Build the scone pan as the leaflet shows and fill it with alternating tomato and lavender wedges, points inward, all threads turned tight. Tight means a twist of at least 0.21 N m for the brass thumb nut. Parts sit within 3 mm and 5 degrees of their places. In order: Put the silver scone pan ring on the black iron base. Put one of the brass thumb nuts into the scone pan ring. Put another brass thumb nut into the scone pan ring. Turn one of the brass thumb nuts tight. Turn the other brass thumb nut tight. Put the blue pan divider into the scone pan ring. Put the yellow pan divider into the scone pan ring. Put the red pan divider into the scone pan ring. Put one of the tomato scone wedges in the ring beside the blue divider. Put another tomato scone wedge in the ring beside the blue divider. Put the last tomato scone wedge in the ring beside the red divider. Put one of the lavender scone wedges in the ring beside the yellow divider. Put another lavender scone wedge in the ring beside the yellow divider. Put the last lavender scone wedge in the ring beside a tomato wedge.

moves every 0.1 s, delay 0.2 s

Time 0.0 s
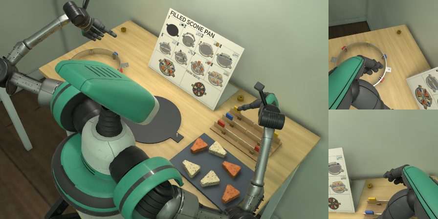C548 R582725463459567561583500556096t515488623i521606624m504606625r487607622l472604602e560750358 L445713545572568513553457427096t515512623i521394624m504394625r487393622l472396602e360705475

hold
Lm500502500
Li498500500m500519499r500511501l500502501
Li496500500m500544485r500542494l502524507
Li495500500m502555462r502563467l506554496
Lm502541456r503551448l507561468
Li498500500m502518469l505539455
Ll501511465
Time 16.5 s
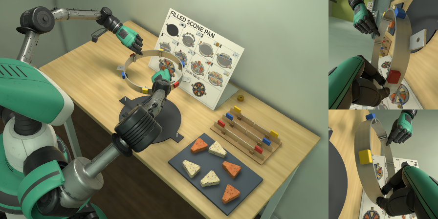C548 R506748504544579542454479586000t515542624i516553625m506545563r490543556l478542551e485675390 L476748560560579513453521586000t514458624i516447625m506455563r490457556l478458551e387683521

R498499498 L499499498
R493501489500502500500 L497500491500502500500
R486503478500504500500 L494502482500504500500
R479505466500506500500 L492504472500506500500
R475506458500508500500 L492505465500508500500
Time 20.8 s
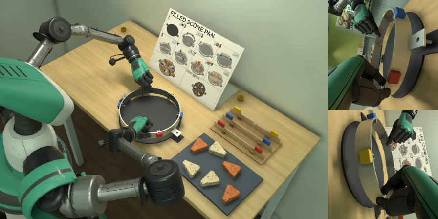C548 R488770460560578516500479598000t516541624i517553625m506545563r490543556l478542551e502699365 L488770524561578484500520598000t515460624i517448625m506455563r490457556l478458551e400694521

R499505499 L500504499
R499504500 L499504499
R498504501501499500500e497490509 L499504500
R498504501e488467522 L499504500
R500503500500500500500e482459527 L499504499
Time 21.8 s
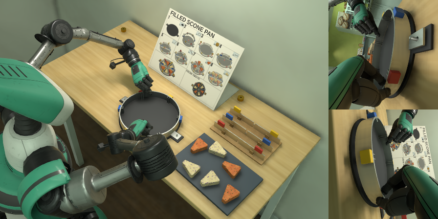C548 R488775460561578516500479598000t516541624i517553625m506545562r490543556l478542551e495683377 L488775524561578484500520598000t516460624i517448625m506455563r490457556l478458551e402697522

hold
hold
R500500500500500502500t503516494i502484493e507510491 L499501499500500499500t506485494i502515493
Rt501505498i501494498e512517485 L499501499500500498500t502495498i501505498
R501499499t500499500i501500500e509515488 Lt500501500i501500500
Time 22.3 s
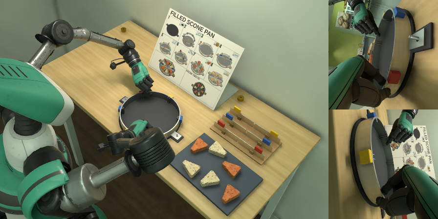C548 R488775460561578516500479598000t516541624i517553625m506545562r490543556l478542551e494682378 L489775524561578484500520598000t516460624i517448625m506455563r490457556l478458551e402697522

R500498499500500498500i500501500e504508496 L500499500500500502500t501501500i500499500
R499494500t500499500i500502500e501501497 L500495500t501501500i500498500
R500490500t500498500i500502500e499496495 L500489500t501502500i500498500
R500482499t500495500i499506500m500500502r500499501l500499501e496488491 L499481500t500505500i499493500m500500502r500501501l500501501
R500475500t500491500i499508500r500499502l500500503e493483490 L499475500t500508500i499491500m500499504r500500503l501503503
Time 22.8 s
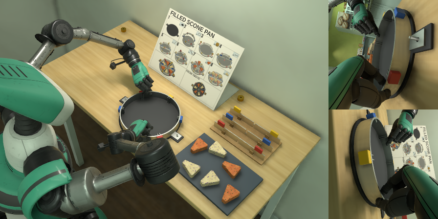C548 R488774460560578516500480598000t516539624i517555626m506545562r490543556l478542551e498688374 L488775524561578484500520598000t515463624i517446625m506455562r490457556l478458551e401697522

R499475500t500493500m500500505r500498506l500499504 L500475500t500506500m500501505r500501504l500501504
R500477500i499504500m500497506r500499504l501497504 L501477500i499495500m500502507r500503504l501502504
R500486500m500499507r500497504l501498505 L500486500i499498500m500501504r500502506l501501505
Rm500500505r500498503 Lr500500504
Rm500501504r500499503 Lm500500502r500500504l500500503
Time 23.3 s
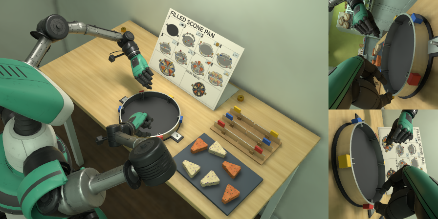C548 R488762460561578516500479598008t515530624i516564626m506543569r490541561l478539556e495679368 L488762524561578484500520598009t515470624i516437625m506456570r490459561l478460555e398690520

Rl501500502 Lm500500502
Rm500500502r500500502 Lm500500502l500500501
Rr500501502 Lm500500502r500500501 B504502503
B510505508
B517508514
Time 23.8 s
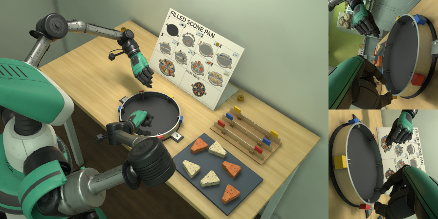C548 R488762460560578516500480598008t515530624i515564626m506543574r490539564l479539559e495679368 L488762524561578484500520598009t515470624i515436625m506456572r490460565l479461559e398690520

Lm500500501 B523511520
B528514525
B531516528
B534517531
B536517532
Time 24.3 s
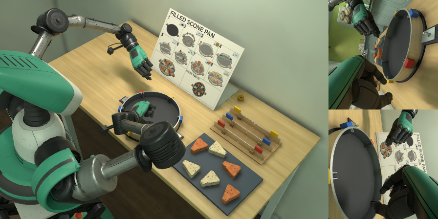C548 R491762478559578520494479598008t515530624i515564626m506543574r490540566l479539560e505679389 L486762541562578489493520598009t515470624i515436625m506456574r490460566l479461559e396690533

B535517531
B533517529
B530515527
B526512523
B520510518
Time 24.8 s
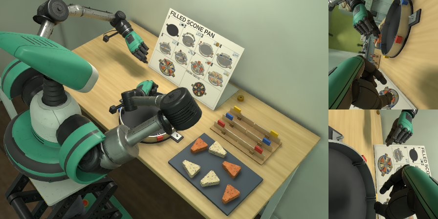C548 R492762504557578526483480596008t515530624i515564626m506543574r490540566l479539560e514679414 L481762567562578495483520596009t515470624i515436625m506456574r490460566l479461559e393690548

B513507512
B506503505
hold
hold
hold
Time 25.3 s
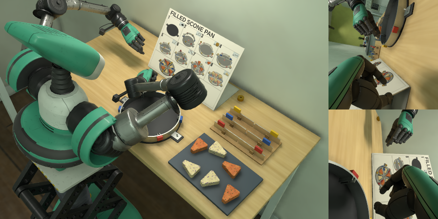C548 R491762519555578529478480595008t515530624i515564626m506543574r490540566l479539560e519679430 L477762581563578498477520595009t515470624i515436625m506456574r490460566l479461559e390690556

hold
hold
hold
hold
R500499500499505504500t500498501i500502500 L491495501499496500500t500503500i500497500
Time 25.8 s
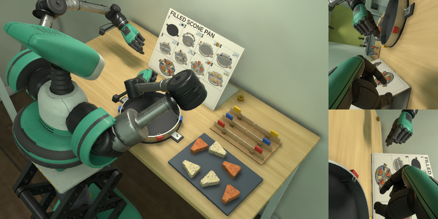C548 R491762519555578529478480595008t515530624i515564626m506543574r490540566l479539560e519679430 L477762581563578499477520595009t515470624i515436625m506456574r490460566l479461559e390690556

R501499501499510509500t500492501i500507500 L480490504497492499500t500508500i500492500
R500498502498515513500t500488500i500512500 L470485507494488499500t500511500i500489500
R501498503497520516500 L463482507492484499500
R504497503496524518500 L457481504489479497500
R507496501496527519500 L455483499485476495500e439492483
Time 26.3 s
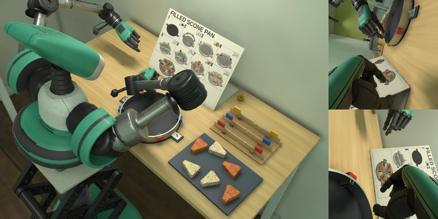C548 R491762519547586519498480598022t515521625i515573626m506543574r490540566l479539560e518680432 L467757583563577503464526590022t515479624i515427625m506456574r490460566l479461559e375685555

R509496500497529519500 L461489493480476492500e444499481
R511496499498529519500 L470497489477476491500
R512497498498529519500 L480504489475476490500
R513497497497529519500 L487508491474477490500
R512497496496529518500 L490510495474478491500
